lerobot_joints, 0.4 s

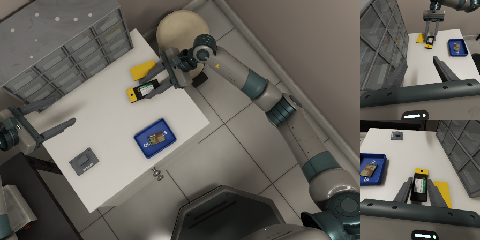R joints 47 15 -33 83 -103 79 -47, 693 23 25, 7 79 -61, 100 -9 0, 46. L joints 67 52 -49 81 -69 78 -52, 704 286 178, 19 -74 -64, -97 -25 0, 80. Torso joints 559. Base. Camera 308 101 1269, 18 -10 -98, -47 -88 0
{"right_j1.pos": 46.7, "right_j2.pos": 15.4, "right_j3.pos": -33.3, "right_j4.pos": 82.6, "right_j5.pos": -103.1, "right_j6.pos": 78.9, "right_j7.pos": -46.8, "right_grip.pos": 36, "left_j1.pos": 66.9, "left_j2.pos": 52.1, "left_j3.pos": -48.6, "left_j4.pos": 81.2, "left_j5.pos": -68.5, "left_j6.pos": 77.9, "left_j7.pos": -52.1, "left_grip.pos": 63, "t1.pos": 559.1, "forward.pos": 0.0, "left.pos": 0.0, "turn_left.pos": 0.0}

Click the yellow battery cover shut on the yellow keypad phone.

{"right_j1.pos": 52.4, "right_j2.pos": 14.0, "right_j3.pos": -32.2, "right_j4.pos": 75.0, "right_j5.pos": -102.0, "right_j6.pos": 81.7, "right_j7.pos": -49.5, "right_grip.pos": 51, "left_j1.pos": 66.9, "left_j2.pos": 52.1, "left_j3.pos": -48.6, "left_j4.pos": 81.2, "left_j5.pos": -68.5, "left_j6.pos": 77.9, "left_j7.pos": -52.1, "left_grip.pos": 63, "t1.pos": 558.6, "forward.pos": -0.1, "left.pos": -0.1, "turn_left.pos": 0.0}
